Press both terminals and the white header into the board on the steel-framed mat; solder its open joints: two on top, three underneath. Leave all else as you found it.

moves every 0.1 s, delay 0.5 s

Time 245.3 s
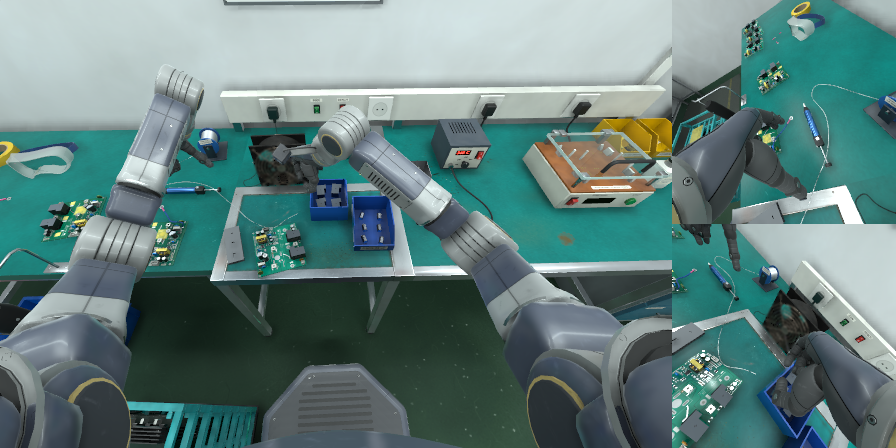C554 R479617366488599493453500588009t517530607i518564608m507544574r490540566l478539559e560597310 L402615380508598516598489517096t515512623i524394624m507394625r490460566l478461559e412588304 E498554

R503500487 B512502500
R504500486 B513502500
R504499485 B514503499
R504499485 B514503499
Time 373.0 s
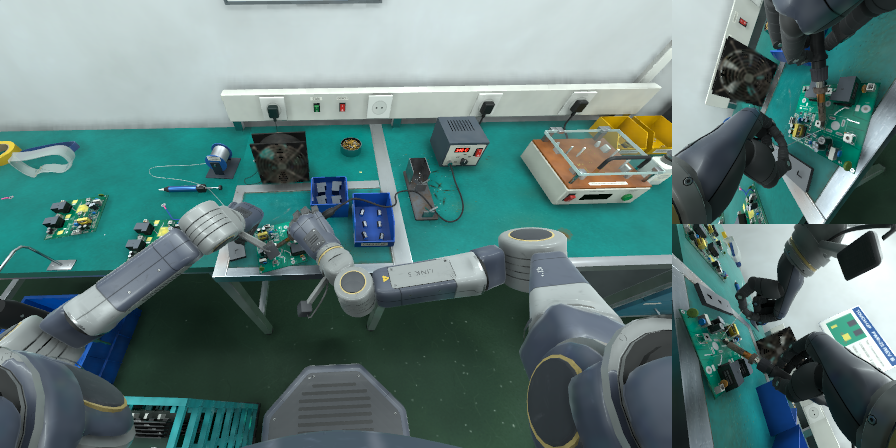C554 R481629343494568573431445546012t517534624i522562625m505559625r488558621l472557609e580597303 L443638342469595507468496405000t517458607i519449608m506456565r490458557l479459552e389602267 E498554

L501502499
L502501499
hold
L501500499
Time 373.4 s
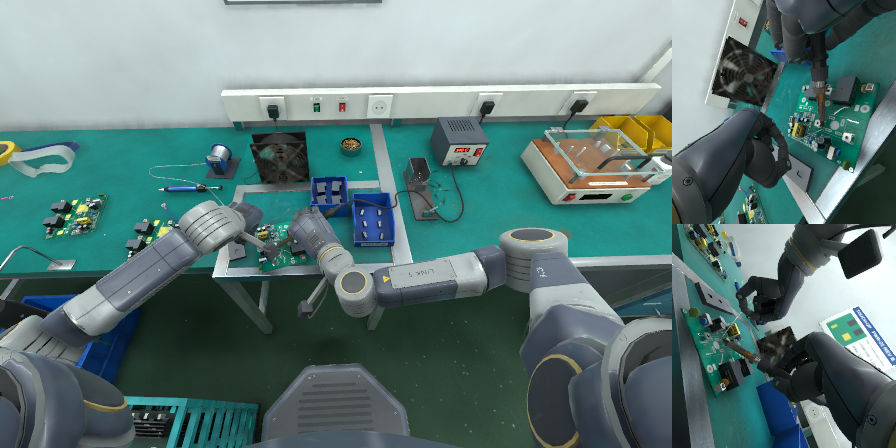C554 R481630343494568573431445546011t517534624i521562625m505559625r488558621l472557609e580597303 L443638342469595507468496405000t517458607i519449608m506456565r490458557l479459552e389602267 E498554

Rt496528487i500492498m500485492
L501500499
L501500499
L501500499
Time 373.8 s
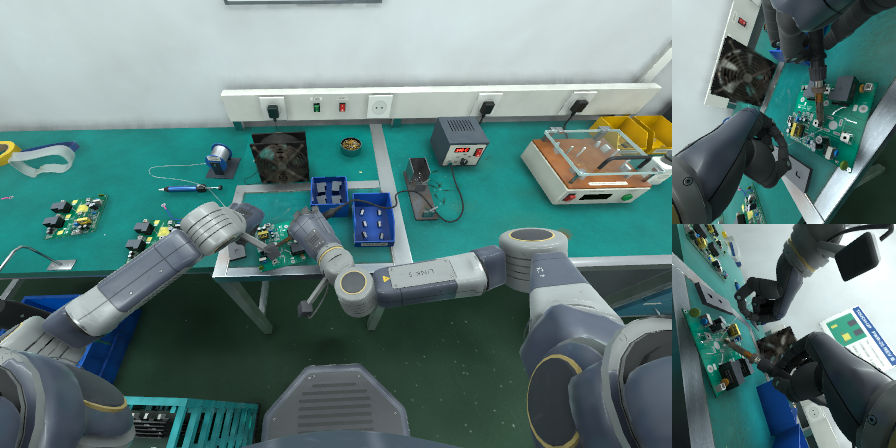C554 R481630343494568573431445546011t517534624i521562625m504559625r488557621l472557609e580597303 L443638342469595507468496405000t517458607i519449608m506456565r490458557l479459552e389602267 E498554

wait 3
R500499499
Rt495528487 L501500499
hold
L500499499
L498495500
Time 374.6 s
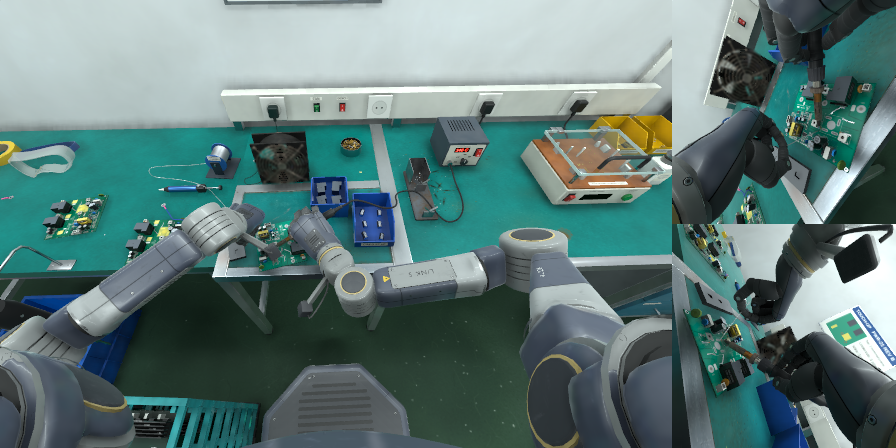C554 R481629343494568573431445546011t516535624i521562625m503559625r488557621l472557609e580597303 L444639342469595507468496405000t517458607i519449608m506456565r490458557l479459552e389602267 E498554

L496492500
L496493500
L497494500
L499496499
hold
R501497499
